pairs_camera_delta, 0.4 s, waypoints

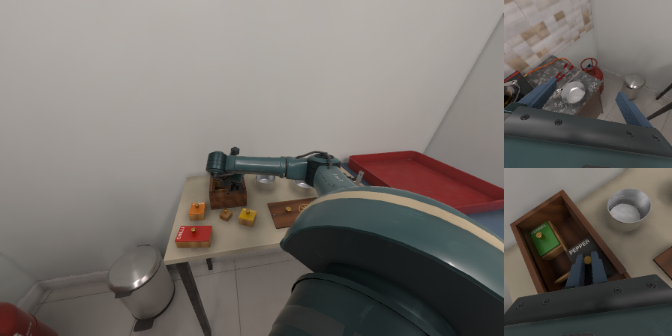R -73 58 710, 15 34 93, 97 12 -20, 14. L -459 177 -117, -73 18 66, 67 0 74, 110. Base. Head -50 31. Camera 495, 0 -86 -51

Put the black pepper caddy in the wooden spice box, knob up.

R: position x=+0 y=+8 z=+5 rotation rx=+0.0 ry=-0.4 rz=-0.3 grip=-14 | L: position x=+0 y=+0 z=+0 | base forward=+0 left=+0 turn_left=+0.0
